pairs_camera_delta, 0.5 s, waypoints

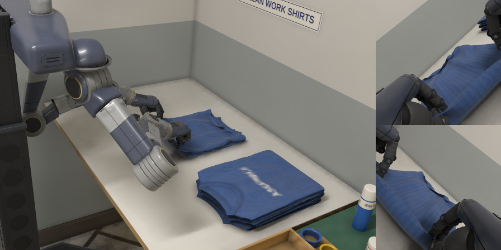R -33 68 1642, 17 69 71, 62 -63 47, 1, tips 16 37 125, 24 53 126, 7 52 126, -9 40 60, -21 39 55. L -124 -14 1779, 31 79 52, -92 39 -5, 3, tips 16 -36 125, 24 -54 127, 6 -54 126, -10 -40 59, -21 -40 53. Base. Camera 1692, 7 -88 -47

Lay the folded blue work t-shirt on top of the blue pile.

R: position x=+22 y=-44 z=-9 rotation rx=-1.9 ry=-1.4 rz=+2.3 grip=-1 thumb thumb_x=+5 thumb_y=+42 thumb_z=-23 index index_x=-6 index_y=-20 index_z=-10 middle middle_x=-3 middle_y=-20 middle_z=-12 ring ring_x=-1 ring_y=+1 ring_z=-3 little little_x=+0 little_y=+1 little_z=-3 | L: position x=+19 y=-43 z=-11 rotation rx=-1.7 ry=-1.5 rz=+2.3 grip=-3 thumb thumb_x=+5 thumb_y=-42 thumb_z=-23 index index_x=-5 index_y=+22 index_z=-10 middle middle_x=-1 middle_y=+20 middle_z=-13 ring ring_x=+0 ring_y=-1 ring_z=-2 little little_x=+0 little_y=-2 little_z=-2 | base forward=+0 left=+0 turn_left=+0.0
